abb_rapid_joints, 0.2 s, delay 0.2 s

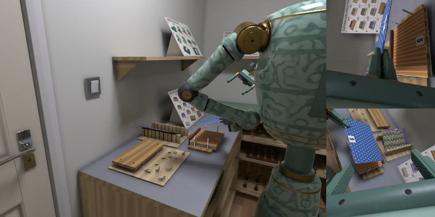R joints 74 -5 -84 37 -70 84 -152, 469 150 330, -39 77 -50, 56 63 54, 110. L joints 17 49 -102 123 -2 -141 -92, 247 266 182, 88 36 -30, -23 -23 -95, 3. Torso joints 516. Base. Camera -780 484 507, 96 9 -25, 10 -100 0
T_ROB_R: MoveAbsJ [73.9,-5.3,-83.6,37.5,-70.2,84.4,-152.3], vmax, fine, tool0;
T_ROB_R: g_MoveTo 110.0;
T_ROB_L: MoveAbsJ [17.2,48.8,-101.7,122.9,-1.5,-141.2,-91.6], vmax, fine, tool0;
T_ROB_L: g_MoveTo 3.3;
Set_torso [516.4];
Set_base [0.0,0.0,0.0];

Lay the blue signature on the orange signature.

T_ROB_R: MoveAbsJ [73.8,-5.3,-83.5,37.5,-70.2,84.4,-152.3], vmax, fine, tool0;
T_ROB_L: MoveAbsJ [19.4,46.9,-103.7,116.5,-1.7,-137.4,-93.1], vmax, fine, tool0;
T_ROB_L: g_MoveTo 0.0;
Set_base [0.1,0.1,0.0];
